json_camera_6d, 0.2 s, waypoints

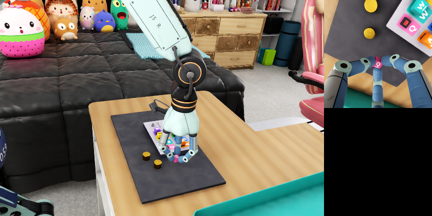R 40 128 700, -8 87 48, 92 -13 37, 13, tips 0 -14 146, 14 8 146, -12 7 146. Base. Camera 517, 7 -87 -49
{"arm": {"position": [0.040, 0.128, 0.700], "rotation": [-0.383, -0.474, 0.793, 0.920, -0.125, 0.370], "gripper": 0.013, "thumb": [0.000, -0.014, 0.146], "index": [0.014, 0.008, 0.146], "middle": [-0.012, 0.007, 0.146]}, "base": [0.000, 0.000, 0.000]}

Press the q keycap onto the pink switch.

{"arm": {"position": [0.034, 0.107, 0.716], "rotation": [-0.724, -0.384, 0.572, 0.685, -0.311, 0.659], "gripper": 0.001, "thumb": [0.000, -0.002, 0.140], "index": [-0.003, -0.002, 0.137], "middle": [0.003, -0.002, 0.137]}, "base": [0.000, 0.000, 0.000]}
